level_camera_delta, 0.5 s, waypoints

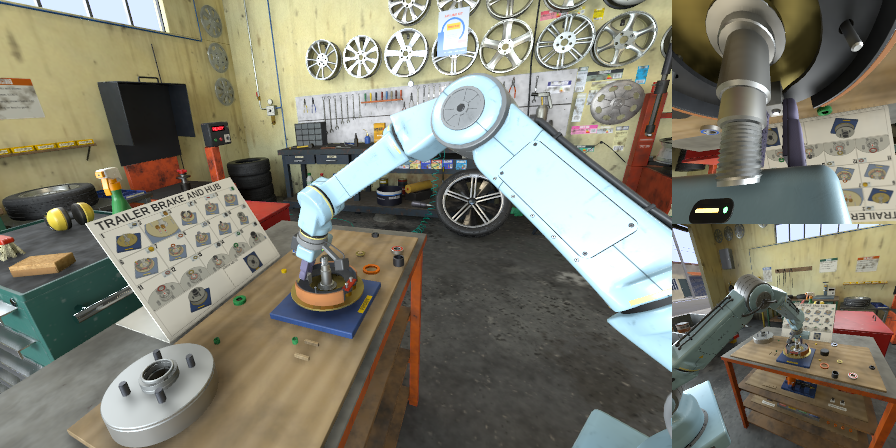R -103 364 640, -30 95 12, -42 -2 -91, 16. Base. Camera 451, -3 36 93, 100 8 0

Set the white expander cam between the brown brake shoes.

R500500500500500500515 B500500500
